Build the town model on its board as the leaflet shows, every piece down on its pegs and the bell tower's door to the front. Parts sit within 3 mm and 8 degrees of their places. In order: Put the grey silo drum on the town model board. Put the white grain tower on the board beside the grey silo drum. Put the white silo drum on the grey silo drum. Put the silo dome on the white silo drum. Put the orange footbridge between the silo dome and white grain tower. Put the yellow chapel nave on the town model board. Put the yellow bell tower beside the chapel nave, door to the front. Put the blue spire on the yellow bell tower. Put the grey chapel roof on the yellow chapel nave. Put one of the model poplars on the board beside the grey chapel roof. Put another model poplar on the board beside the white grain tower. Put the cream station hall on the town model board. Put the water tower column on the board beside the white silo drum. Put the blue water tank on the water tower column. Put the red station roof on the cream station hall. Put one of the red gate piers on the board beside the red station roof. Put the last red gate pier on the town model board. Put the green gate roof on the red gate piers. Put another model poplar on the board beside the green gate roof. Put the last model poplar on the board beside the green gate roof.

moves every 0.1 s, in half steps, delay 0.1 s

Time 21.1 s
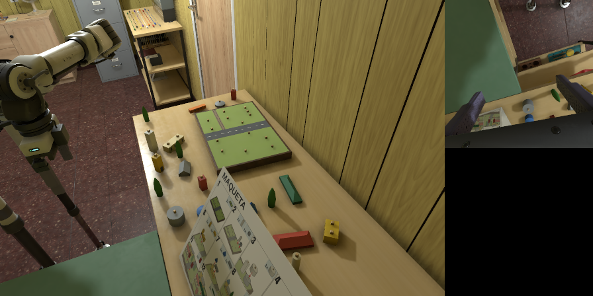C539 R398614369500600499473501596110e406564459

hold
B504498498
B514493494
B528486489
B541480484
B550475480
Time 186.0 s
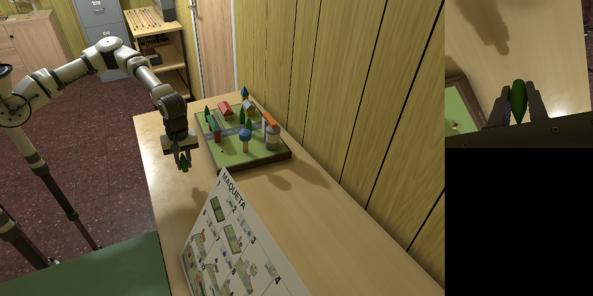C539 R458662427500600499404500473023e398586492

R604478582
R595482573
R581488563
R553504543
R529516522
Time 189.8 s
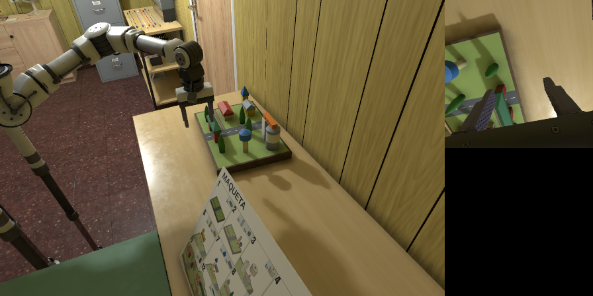C539 R467634448501600500404501472074e390574496

R438486494
R464502495
R484504498
hold
R500500500
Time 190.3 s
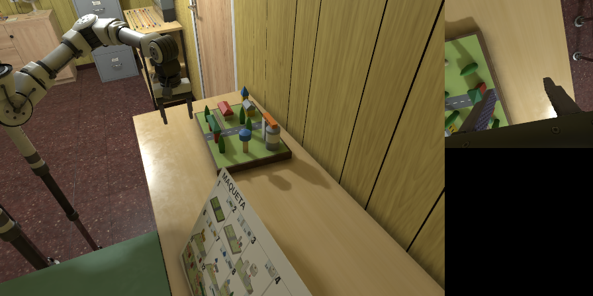C539 R453630446501600500404501472074e382570501

hold
hold
hold
hold
hold
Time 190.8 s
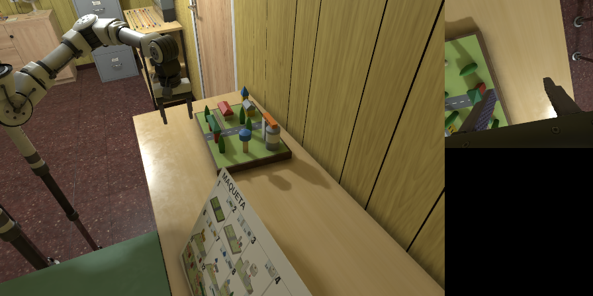C539 R453629446501600500404500472074e382570501

hold
hold
hold
hold
hold
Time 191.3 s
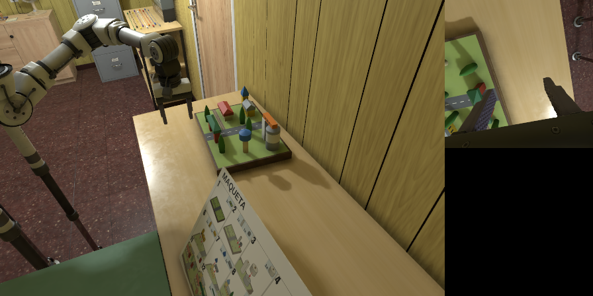C539 R453629446500600500404500472074e382570501

done
